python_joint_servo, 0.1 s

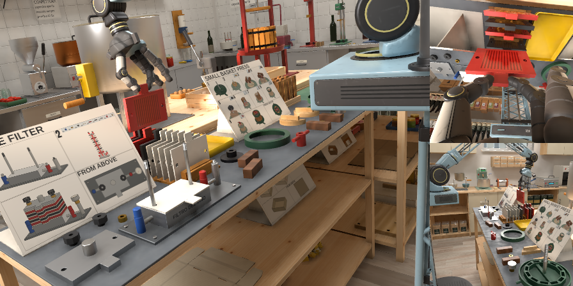R joints -12 46 -10 74 12 80 96, 776 111 303, -32 6 -94, -11 -99 -2, 26, tips 0 -27 175, 30 105 172, 0 22 177, -30 94 176. Torso joints 659. Base. Camera -110 1036 472, 54 -79 -30, -84 -52 -13
arm.servo_j([-0.217, 0.807, -0.171, 1.287, 0.208, 1.388, 1.679])
arm.gripper.move(0.026)
arm.move_thumb(0.000, -0.027, 0.175)
arm.move_index(0.030, 0.105, 0.172)
arm.move_middle(0.000, 0.022, 0.177)
arm.move_ring(-0.030, 0.094, 0.176)
torso.move(0.659)
base.move(0.000, 0.000, 0.000)

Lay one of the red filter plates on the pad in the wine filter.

arm.servo_j([-0.257, 0.685, -0.143, 1.449, 0.253, 1.271, 1.679])
arm.gripper.move(0.011)
arm.move_thumb(0.000, -0.008, 0.168)
arm.move_index(0.030, 0.109, 0.170)
arm.move_middle(0.000, -0.009, 0.163)
